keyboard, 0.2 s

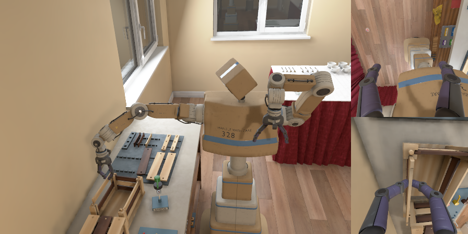R -452 1108 1262, 4 99 -13, 97 -7 -24, 0, tips 0 -8 145, 0 9 145. L 406 832 1160, 0 100 0, -99 0 16, 126, tips 0 75 146, 0 -74 147. Base. Camera 1271, -3 50 86, 100 6 0

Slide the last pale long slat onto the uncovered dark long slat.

R> f4 q1 x1
